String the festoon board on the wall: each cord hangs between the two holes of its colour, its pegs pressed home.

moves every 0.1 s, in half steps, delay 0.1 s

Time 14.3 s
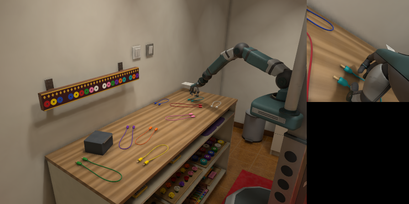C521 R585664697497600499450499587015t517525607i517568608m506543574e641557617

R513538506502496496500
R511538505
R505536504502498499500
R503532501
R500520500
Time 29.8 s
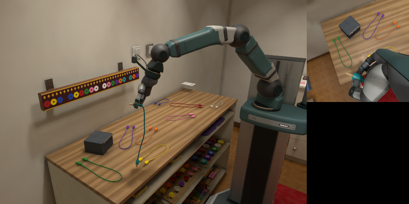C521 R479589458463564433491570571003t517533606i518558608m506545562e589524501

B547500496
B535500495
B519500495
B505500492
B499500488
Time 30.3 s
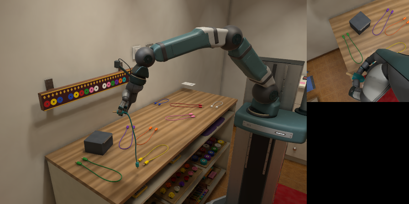C521 R467589444463564433492570571003t517533606i518558608m506545562e576524484

B499500480
R499504498 B500500468
B500500456
R499500504 B500500446
B500500438
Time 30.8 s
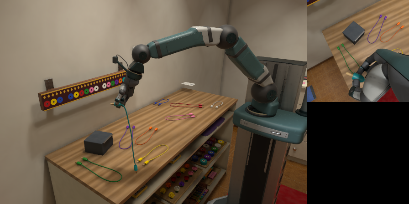C521 R461589466455564438500570572003t517533606i518558608m506545562e574524491

R500502500 B501500431
B501500426
R501502502 B500500422
R501502502 B500500421
B500500421
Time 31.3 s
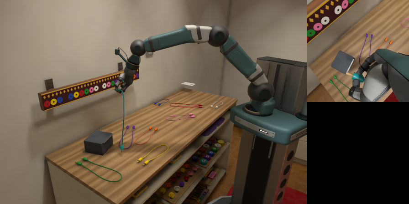C521 R454589516440564452520570569003t517533606i518558608m506545562e570524509

B501500423
R500502500500502500500 B501500427
B501500433
B500500439
B500500448
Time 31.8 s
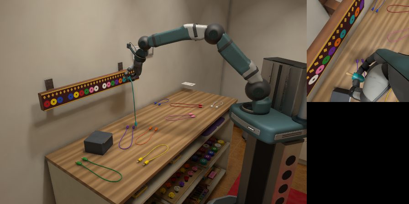C521 R462589566429564470538570561003t517533606i518558608m506545562e572524529

R500502500 B500500458
R499502497 B500500469
B500500480
B501500491
R499502497
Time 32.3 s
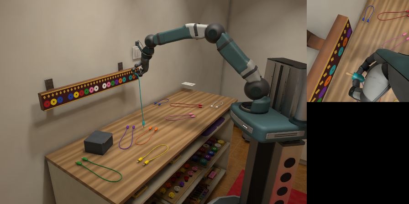C521 R470589588426564479545570555003t517533606i518558608m506545562e575524538

hold
R500502500
hold
R500502500500498500500
R500502500
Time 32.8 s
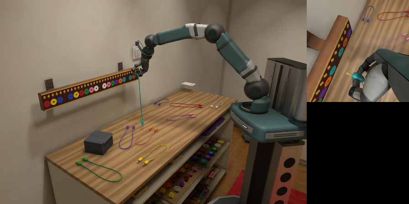C521 R469589587426564479545570556003t517533606i518558608m506545562e575524538

R500502500500500500500
hold
hold
hold
hold
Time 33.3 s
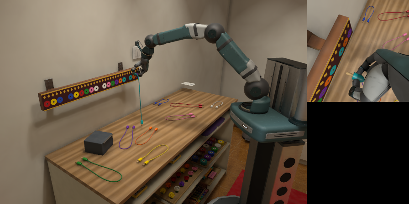C521 R469589587426564479545570556003t517533606i518558608m506545562e574524538

E496500
E479499
E451498
E417497
E387496
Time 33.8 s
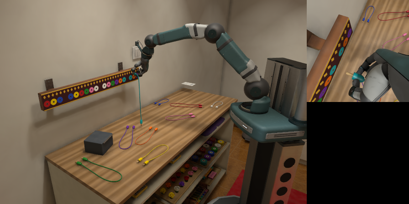C521 R469589587426564479545570556003t517533606i518558608m506545562e574524538

E365495
E356494
E361494
E378495
E406496
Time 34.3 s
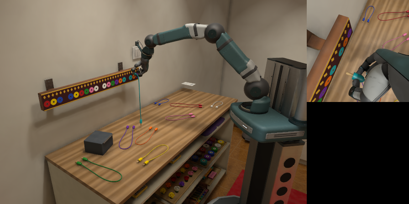C521 R469589587426564479545570556003t517533606i518558608m506545562e575524538

E442498
hold
hold
hold
hold
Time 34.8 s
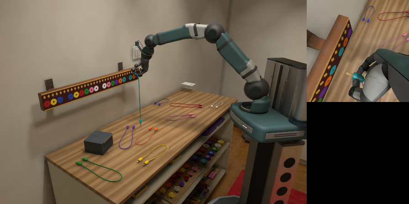C521 R469589587426564479545570556003t517533606i518558608m506545562e575524538

hold
hold
Rt502509496i503488492
hold
hold
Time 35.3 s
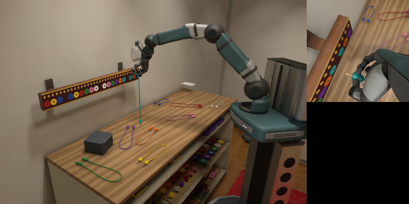C521 R469589587426564479545570556003t517533606i523557608m506545562e575524538

R497528511500502500500
R496550524500504500500
R509552530500506500500
R525538529501506502500t504510495i494489493
R537522526501506502500
